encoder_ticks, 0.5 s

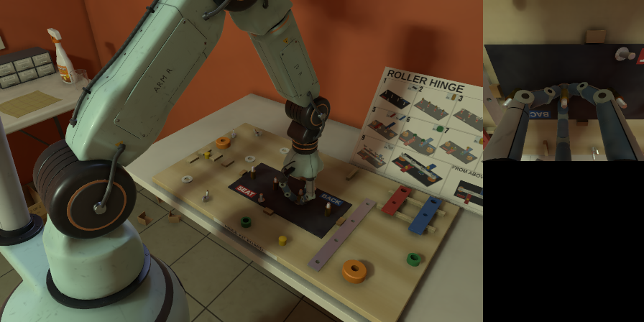R joints 13 34 110 4 28 -74, 438 -106 42, 0 0 -100, 53 85 0, 16, tips 0 -13 146, 16 8 147, -16 8 147. Torso joints 279. Base. Camera -188 -453 650, 62 54 -57, 64 -77 -4
2194,2435,3302,2088,2369,1209,16,0,-13,146,16,8,147,-16,8,147,279,0,0,2048

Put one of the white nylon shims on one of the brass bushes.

2194,2429,3302,2087,2375,1210,41,0,-28,147,25,15,147,-24,14,147,279,0,0,2048
